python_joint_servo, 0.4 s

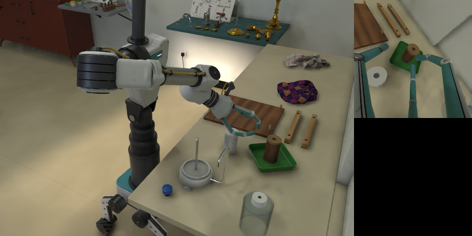R joints -44 132 55 130 -121 34 -25, 556 -18 161, 61 50 -62, 63 -78 -1, 60, tips 0 -78 200, 13 8 199, -14 8 199. Torso joints 263. Camera 824 -939 806, -46 70 -55, 83 55 0
arm.servo_j([-0.766, 2.310, 0.957, 2.263, -2.108, 0.594, -0.443])
arm.gripper.move(0.060)
arm.move_thumb(0.000, -0.078, 0.200)
arm.move_index(0.013, 0.008, 0.199)
arm.move_middle(-0.014, 0.008, 0.199)
torso.move(0.263)

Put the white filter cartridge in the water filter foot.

arm.servo_j([-0.661, 2.132, 0.858, 2.454, -2.099, 0.542, -0.570])
arm.move_thumb(0.000, -0.077, 0.200)
arm.move_middle(-0.014, 0.007, 0.199)
